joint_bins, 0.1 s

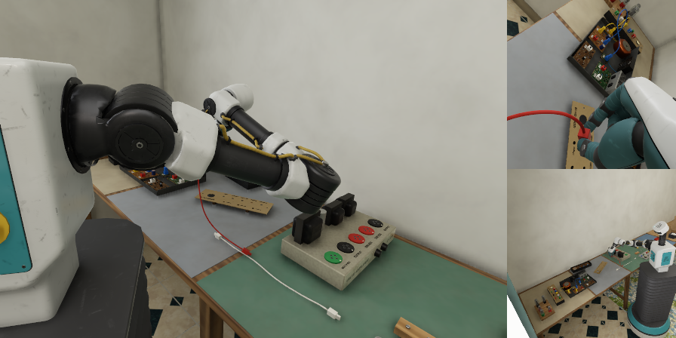R joints 15 65 129 69 -79 1, 445 -335 237, 8 -11 -99, 82 57 0, 1, tips 15 35 124, 16 57 125, 7 45 63, -10 43 56, -22 42 51. Torso joints 322. Base. Camera -391 -236 522, 90 -25 -35, -25 -97 5

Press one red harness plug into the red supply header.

131 122 127 125 122 126 1 128 128 128 128 128 128 128 128 128 128 128 128 128 128 128 128 128 128 128
